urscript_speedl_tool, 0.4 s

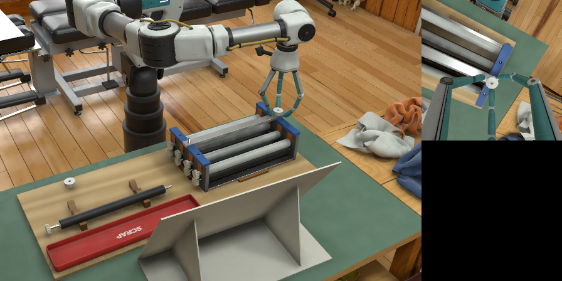R 232 833 1331, 0 100 0, 90 0 44, 37, tips 0 -25 199, 21 13 199, -21 12 199. Base. Camera 958, 2 58 81, 100 -4 0

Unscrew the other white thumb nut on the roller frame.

speedl(in_tool([0.001, 0.001, -0.001, 0.00, 0.00, -0.08]), a=5)
rq_move(208)
set_thumb([0.000, 0.006, 0.000])
set_index([-0.007, -0.004, 0.000])
set_middle([0.006, -0.002, 0.000])
set_base([0.000, 0.000, 0.000])
